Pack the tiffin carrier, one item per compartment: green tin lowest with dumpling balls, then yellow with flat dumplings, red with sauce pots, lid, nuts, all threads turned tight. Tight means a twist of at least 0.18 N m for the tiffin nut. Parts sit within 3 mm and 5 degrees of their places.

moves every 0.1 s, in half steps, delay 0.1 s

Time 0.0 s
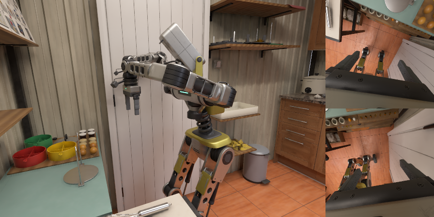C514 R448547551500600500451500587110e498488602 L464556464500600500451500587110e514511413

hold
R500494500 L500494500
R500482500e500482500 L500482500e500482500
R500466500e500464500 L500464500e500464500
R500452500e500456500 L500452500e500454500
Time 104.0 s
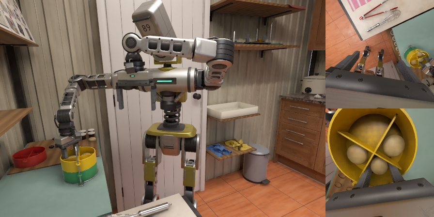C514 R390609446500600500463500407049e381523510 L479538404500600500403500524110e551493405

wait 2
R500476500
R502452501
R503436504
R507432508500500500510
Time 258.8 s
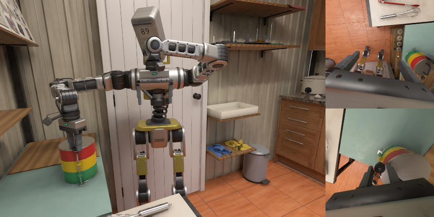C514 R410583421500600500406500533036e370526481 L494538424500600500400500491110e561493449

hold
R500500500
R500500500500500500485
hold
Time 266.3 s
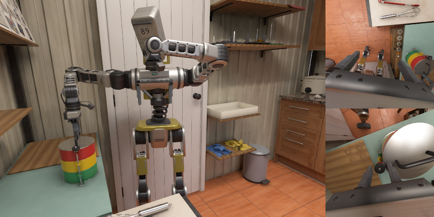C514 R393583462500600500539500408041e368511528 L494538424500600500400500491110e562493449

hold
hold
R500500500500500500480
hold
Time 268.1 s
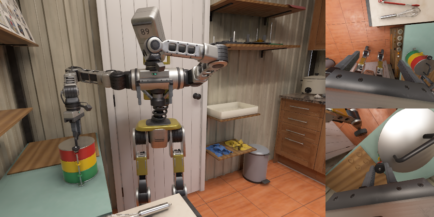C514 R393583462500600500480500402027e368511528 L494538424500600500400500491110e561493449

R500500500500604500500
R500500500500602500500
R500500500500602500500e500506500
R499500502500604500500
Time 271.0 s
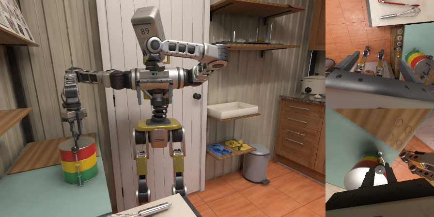C514 R393583463500600500540500592028e368512528 L494538425500600500400500491110e562493449

hold
hold
hold
hold
R500484500
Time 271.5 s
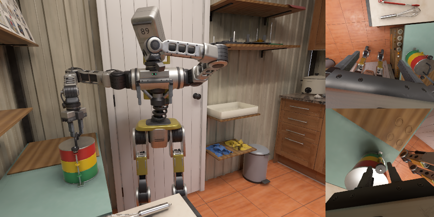C514 R393583462500600500540500591041e368512528 L494538424500600500400500491110e562493449

R502464501
R513448506e503508513
R523442512500500500528
R530442515
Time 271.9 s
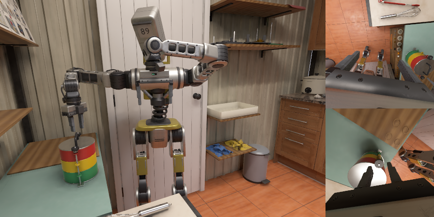C514 R395575463500600500540500592041e368513529 L494538424500600500400500491110e562493449

R533446519
R529458514
R520472510
R511486505
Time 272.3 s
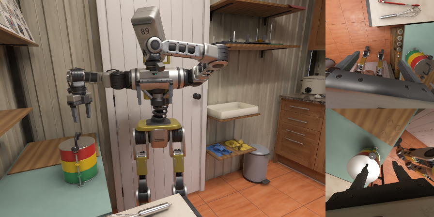C514 R402563467500600500540500591069e368513531 L494538424500600500400500491110e561493449

hold
hold
hold
hold
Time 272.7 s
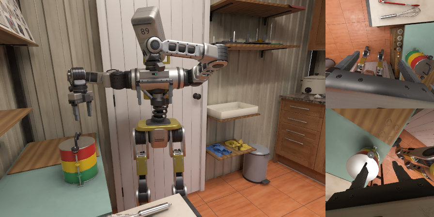C514 R402563467500600500540500591069e368513530 L494538424500600500400500491110e561493449

hold
hold
hold
hold
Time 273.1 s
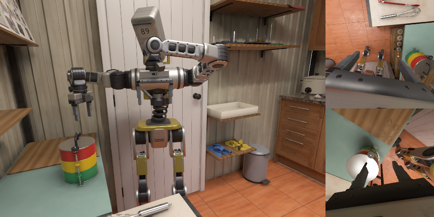C514 R402563467500600500540500591069e368513530 L494538424500600500400500491110e562493449

hold
hold
hold
hold
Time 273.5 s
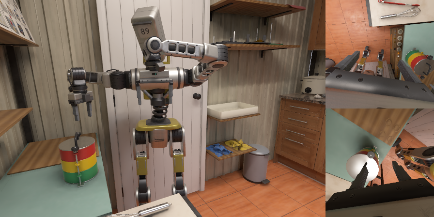C514 R402563467500600500540500591069e368513530 L494538424500600500400500491110e562493449

done
